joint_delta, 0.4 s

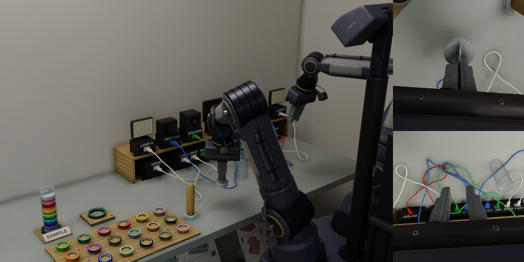R joints -26 -2 -5 100 -26 73 24, 406 -200 1049, 31 0 -95, 0 100 0, 22. L joints 1 11 21 112 -23 59 -12, 395 148 919, 11 -9 -99, 67 75 0, 1. Torso joints 398. Base. Camera -702 1105 1593, 74 -58 -34, -61 -79 0

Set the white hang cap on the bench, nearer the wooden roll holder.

R500500500500500501500500 L531632477291473562425503 B500500500
